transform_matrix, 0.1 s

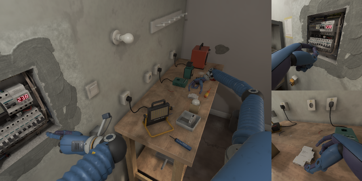R 380 -1000 41, 0 71 -70, 100 0 0, 50, tips 15 -3 143, 15 91 142, 7 34 81, -9 32 71. L 648 60 381, 80 -29 -53, -52 -78 -36, 0, tips 34 -90 107, 29 -119 142, 6 -31 68, -9 -29 62. Camera 190 251 846, 47 -69 -55, -85 -53 -6
right matrix: 0.000 1.000 -0.005 0.380 0.700 0.003 0.714 -1.000 0.714 -0.004 -0.700 0.041; gripper: 0.050; thumb: 0.015 -0.003 0.143; index: 0.015 0.091 0.142; middle: 0.007 0.034 0.081; ring: -0.009 0.032 0.071
left matrix: 0.308 -0.519 0.797 0.648 -0.562 -0.775 -0.288 0.060 0.768 -0.359 -0.531 0.381; gripper: 0.000; thumb: 0.034 -0.090 0.107; index: 0.029 -0.119 0.142; middle: 0.006 -0.031 0.068; ring: -0.009 -0.029 0.062

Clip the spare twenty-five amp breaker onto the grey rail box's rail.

right matrix: -0.001 1.000 -0.004 0.379 0.694 0.003 0.720 -0.997 0.720 -0.002 -0.694 0.028; gripper: 0.048; thumb: 0.015 -0.004 0.143; index: 0.015 0.081 0.142
left matrix: 0.308 -0.519 0.797 0.648 -0.562 -0.775 -0.288 0.060 0.768 -0.360 -0.531 0.382; thumb: 0.035 -0.090 0.107; index: 0.030 -0.119 0.142; middle: 0.006 -0.030 0.068; ring: -0.009 -0.028 0.062
